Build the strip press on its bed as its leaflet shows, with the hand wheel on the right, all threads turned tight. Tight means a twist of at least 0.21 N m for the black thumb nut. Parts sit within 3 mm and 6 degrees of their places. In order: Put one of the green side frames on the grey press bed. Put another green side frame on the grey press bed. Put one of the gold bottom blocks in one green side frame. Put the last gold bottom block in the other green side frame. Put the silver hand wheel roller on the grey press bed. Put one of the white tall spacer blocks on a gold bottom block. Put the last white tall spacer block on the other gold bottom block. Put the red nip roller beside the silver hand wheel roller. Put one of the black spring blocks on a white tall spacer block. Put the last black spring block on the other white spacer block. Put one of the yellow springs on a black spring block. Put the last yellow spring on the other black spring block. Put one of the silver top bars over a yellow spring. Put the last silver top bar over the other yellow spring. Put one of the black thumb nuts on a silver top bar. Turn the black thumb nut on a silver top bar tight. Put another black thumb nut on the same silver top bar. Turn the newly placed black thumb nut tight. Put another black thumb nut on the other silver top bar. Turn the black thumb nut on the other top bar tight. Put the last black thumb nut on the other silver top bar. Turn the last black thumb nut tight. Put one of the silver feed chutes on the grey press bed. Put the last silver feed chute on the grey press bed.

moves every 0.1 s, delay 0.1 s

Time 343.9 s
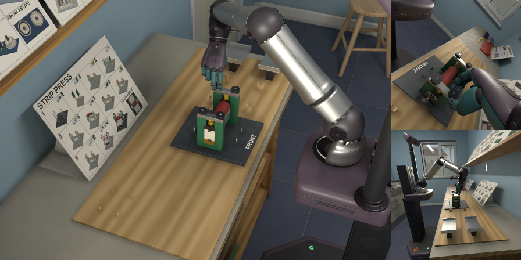C541 R520761615500600500479500402020t515530624i524565625m506564624r490540564l479539558e547678565

Rr500500497l501500497
Rt502519494r500500497l500500498
Rt502518494i498491497m499491497r500500497l500500498
Rt502517495i498492498m499492498r500501497l500500498
R502499499500504500500t503520493i498491497m499491497l500501498
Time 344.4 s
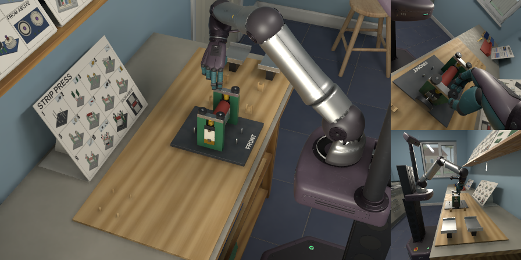C541 R520761615500600500479500402019t515530624i524564625m506563625r490540559l479540554e547678565

R501500499500522500500t504528489i498486496m500487495r500501498
R501500499500544500500t504530488i498485495m500486494l500501499
R501499499500560500500t504531488i498484495m500486494r500501499l500501499
R501499499500566500500
R501499499500567500500
